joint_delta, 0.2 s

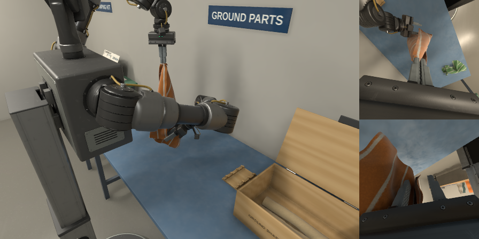R joints 70 13 -93 78 -60 29 22, 415 31 160, -53 55 -64, -72 -70 0, 40. L joints 150 7 -122 105 -51 52 -126, 436 69 547, 0 0 -100, -69 72 0, 2. Torso joints 914. Base. Camera -119 -760 803, 53 69 -49, 79 -62 -1

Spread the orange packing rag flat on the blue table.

R494496499500504494501486 L500500500500500500499498 B500500500
